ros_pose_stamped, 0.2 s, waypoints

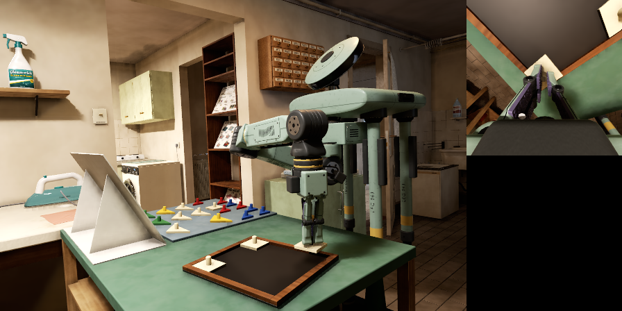R 662 308 64, 0 0 -100, -45 -89 0, 9. Base. Camera 1194 773 294, -58 -81 -6, -81 58 -5
pose: {position: {x: 0.6620, y: 0.3077, z: 0.0645}, orientation: {x: 0.973, y: -0.231, z: 0.001, w: 0.000}}
gripper: {position: 0.0087}
base: {forward: 0.0000, left: 0.0000, turn_left: 0.000}

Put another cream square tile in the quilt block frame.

pose: {position: {x: 0.6618, y: 0.3076, z: 0.0620}, orientation: {x: 0.972, y: -0.233, z: 0.001, w: 0.000}}
gripper: {position: 0.0000}
base: {forward: 0.0002, left: -0.0001, turn_left: 0.000}
